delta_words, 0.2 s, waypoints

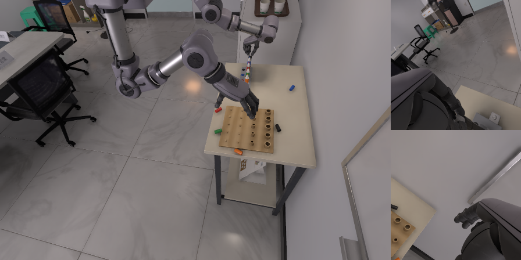R 82 492 494, 0 100 0, 97 0 -23, 96, tips 15 -12 123, 26 105 124, 5 106 125, -16 106 122, -40 102 103. L 267 715 1168, 0 100 0, 73 0 -69, 7, tips 15 -35 124, 21 -56 126, 5 -58 126, -11 -40 64, -27 -38 57. Base. Camera 849, -8 77 63, 100 10 0

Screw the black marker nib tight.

R right 0 L left 2 down 1 near 1 cw 30 close 7t501486496i499509497m500509496r500500497l500500499 B500500500
